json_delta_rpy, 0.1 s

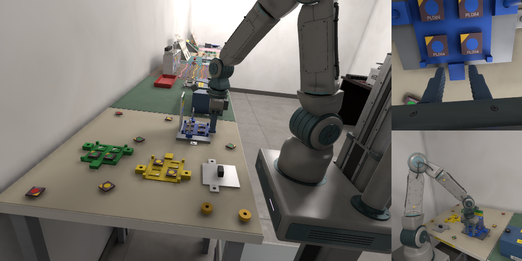R 356 -164 35, 1 0 -100, 0 -100 0, 34. Camera 402 645 393, 2 -90 -43, -99 -7 10

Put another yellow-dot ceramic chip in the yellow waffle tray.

{"arm": {"position": {"x": 3.1, "y": -9.7, "z": 20.0}, "grip": 0.33}}
